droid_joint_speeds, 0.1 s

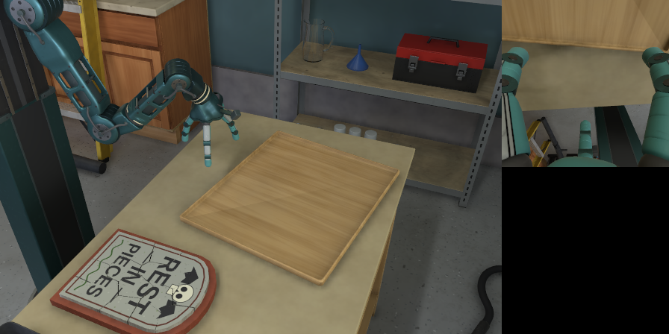R joints -17 15 119 25 -100 152, 439 159 138, 0 0 -100, -54 -84 0, 148, tips 0 -84 153, 73 42 153, -73 42 153. Torso joints 719. Base. Camera 1062 -829 899, -36 72 -59, 90 44 -2

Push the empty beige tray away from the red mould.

done
